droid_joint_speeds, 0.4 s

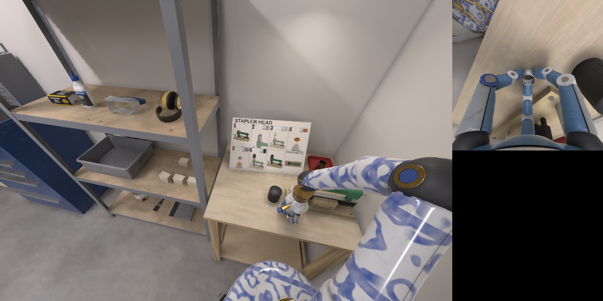R joints 28 35 35 122 -36 34 20, 446 9 17, 0 0 -100, 97 23 0, 21, tips 0 -17 147, 17 10 147, -16 9 147. Torso joints 461. Head 18 42. Camera 20 177 732, 71 23 -67, 31 -95 0

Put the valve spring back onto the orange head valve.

[0.12, -0.15, 0.14, -0.01, 0.16, 0.15, -0.14, 0.96, 0.000, 0.000, 0.000, 0.000, 0.000, 0.000, 0.003, 0.000, 0.000, 0.000, 0.00, 0.00]
